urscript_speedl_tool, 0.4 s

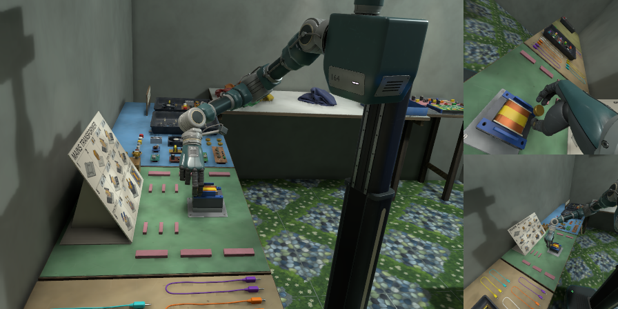R -74 558 1147, 0 100 0, 14 0 -99, 35, tips 15 21 125, 23 72 125, 6 72 125, -10 40 65, -22 39 60. Base. Camera 644, 2 35 93, 100 -7 0

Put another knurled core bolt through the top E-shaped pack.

speedl(in_tool([-0.040, -0.062, -0.060, -0.02, -0.01, 0.45]), a=5)
rq_move(161)
set_thumb([0.000, 0.000, 0.000])
set_index([0.000, 0.000, 0.000])
set_middle([0.000, 0.000, 0.000])
set_ring([0.000, 0.000, 0.003])
set_little([0.000, 0.000, 0.000])
set_base([0.000, 0.000, 0.000])
